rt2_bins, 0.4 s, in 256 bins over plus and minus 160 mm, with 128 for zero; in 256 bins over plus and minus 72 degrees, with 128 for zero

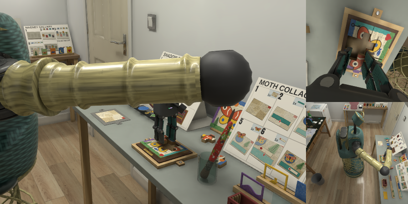R 603 -190 854, -1 0 -100, -100 9 1, 38. Camera -67 -1032 1355, 56 76 -33, 81 -59 1

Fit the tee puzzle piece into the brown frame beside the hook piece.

0 128 128 123 128 128 128 181
